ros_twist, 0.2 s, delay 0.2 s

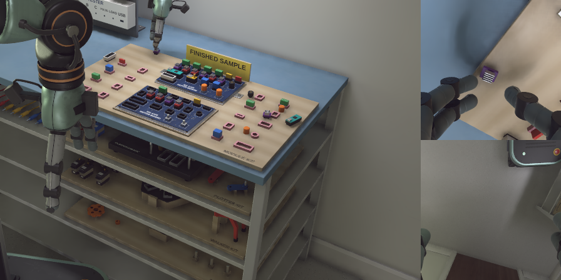R 328 -368 1069, 0 0 -100, 0 100 0, 126, tips 0 -75 146, 12 74 147, -12 74 147. L 253 617 847, -15 2 -99, 20 -98 -5, 28, tips 0 23 145, 12 -22 147, -12 -22 146. Base. Camera 586 -1018 1584, -7 83 -55, 99 13 6

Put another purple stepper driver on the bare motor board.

right_twist: {linear: {x: 0.000, y: 0.000, z: 0.000}, angular: {x: 0.00, y: 0.00, z: 0.00}}
right_gripper: {position: 0.126}
right_thumb: {thumb_x: 0.000, thumb_y: 0.000, thumb_z: 0.000}
right_index: {index_x: 0.000, index_y: 0.000, index_z: 0.000}
right_middle: {middle_x: 0.000, middle_y: 0.000, middle_z: 0.000}
left_twist: {linear: {x: -0.001, y: -0.002, z: -0.001}, angular: {x: 0.00, y: 0.00, z: 0.00}}
left_gripper: {position: 0.028}
left_thumb: {thumb_x: 0.000, thumb_y: 0.000, thumb_z: 0.000}
left_index: {index_x: 0.000, index_y: 0.000, index_z: 0.000}
left_middle: {middle_x: 0.000, middle_y: 0.000, middle_z: 0.000}
cmd_vel: {linear: {x: 0.000, y: 0.000}, angular: {z: 0.00}}
